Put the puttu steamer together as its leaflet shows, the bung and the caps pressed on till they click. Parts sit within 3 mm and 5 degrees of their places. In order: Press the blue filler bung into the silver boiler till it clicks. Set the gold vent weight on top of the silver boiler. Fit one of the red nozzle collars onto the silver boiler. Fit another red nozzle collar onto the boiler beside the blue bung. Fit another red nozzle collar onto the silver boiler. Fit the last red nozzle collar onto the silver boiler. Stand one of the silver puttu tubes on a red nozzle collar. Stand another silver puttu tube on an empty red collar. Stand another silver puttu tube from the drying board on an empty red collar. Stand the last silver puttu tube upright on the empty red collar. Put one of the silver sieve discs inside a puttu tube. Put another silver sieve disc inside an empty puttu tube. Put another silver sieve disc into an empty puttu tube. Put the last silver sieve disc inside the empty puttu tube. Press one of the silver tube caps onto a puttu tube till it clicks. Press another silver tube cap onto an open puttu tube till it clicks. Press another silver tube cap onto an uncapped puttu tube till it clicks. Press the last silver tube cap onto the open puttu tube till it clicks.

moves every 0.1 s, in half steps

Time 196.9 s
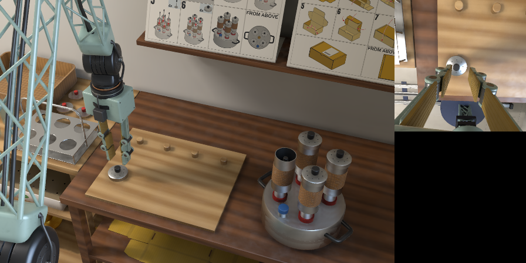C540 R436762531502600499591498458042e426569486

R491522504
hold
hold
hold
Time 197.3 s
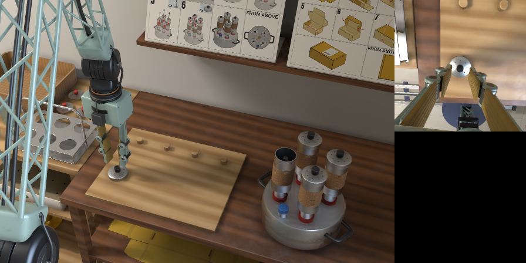C540 R435765531500600499591500458042e427571488

R501500503
hold
hold
hold
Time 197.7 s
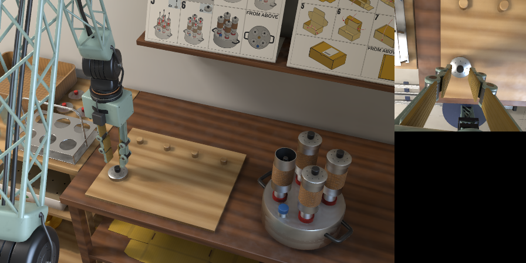C540 R435765532500600500591500458042e427571488

R500512500
R500524500
R500538500
R500540500501500498500
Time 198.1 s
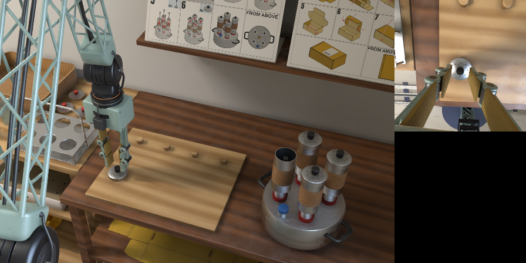C540 R435770532500600499591500458042e428574492

R500534500
R498522499
R500510500
R500504500
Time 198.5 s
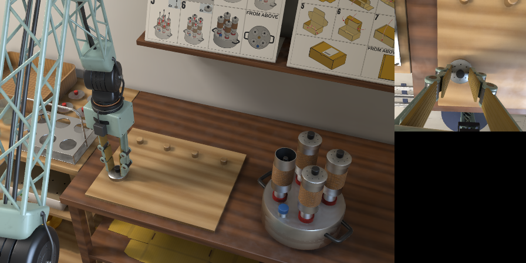C540 R435774532500600500591500458042e428577496

R501500498500500500466
hold
R500500500
hold
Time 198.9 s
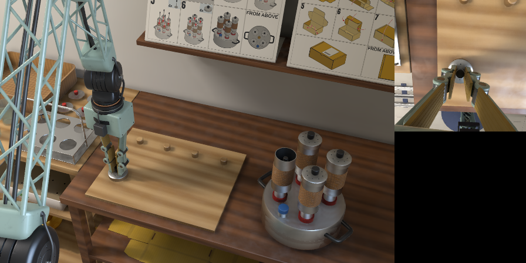C540 R435774532500600500591500458019e428577496

hold
hold
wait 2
R500486500
R503468499
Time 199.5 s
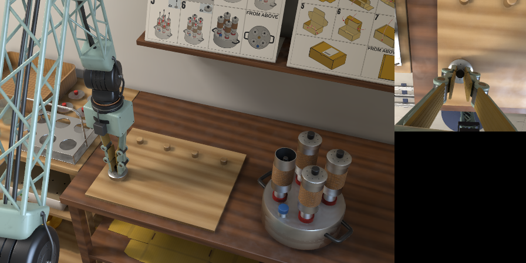C540 R435773532500600500591500458018e428577496

R521448491
R541440485
R565436475
R579438472
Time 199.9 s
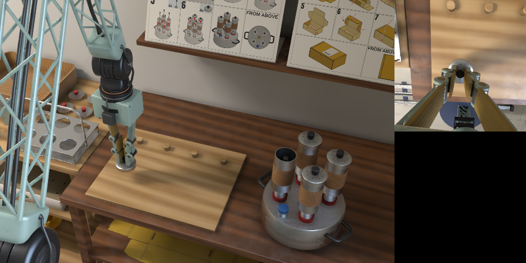C540 R445760528500600501591501458018e432568483

R590444469
R592448465
R594450466
R594448466
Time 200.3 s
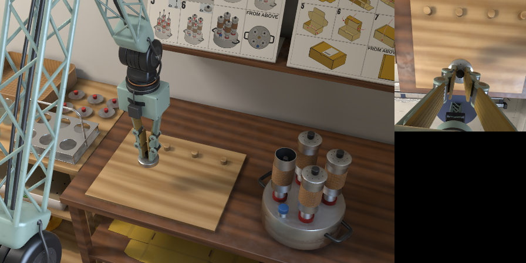C540 R461750522498600501591502458018e441562469

R594448466
R594450466
R594450466
R594450466
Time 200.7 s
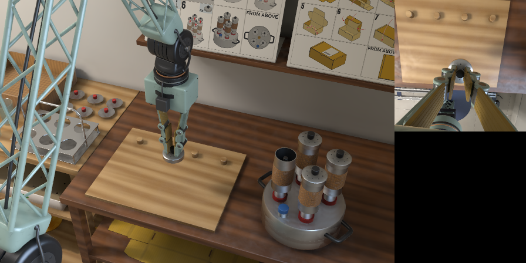C540 R483738514498600501591502458018e447557457

R595450465
R594450466
R594450466
R594448466
